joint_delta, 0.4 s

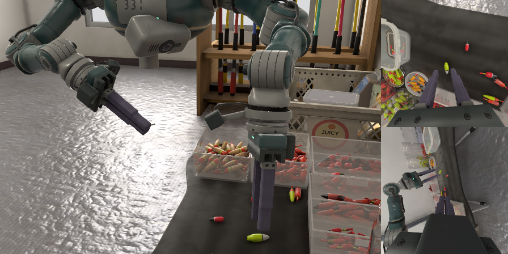R joints 46 25 -60 98 -104 46 -106, 367 87 405, 18 84 -52, -30 -46 -84, 2. L joints 68 38 -72 48 -108 70 -63, 477 324 314, 21 1 -98, -92 -33 -20, 31. Torso joints 24. Camera 1011 359 665, -90 -25 -35, -26 96 -1

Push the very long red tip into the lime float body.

R500500500501500500500498 L484488501473503476491497
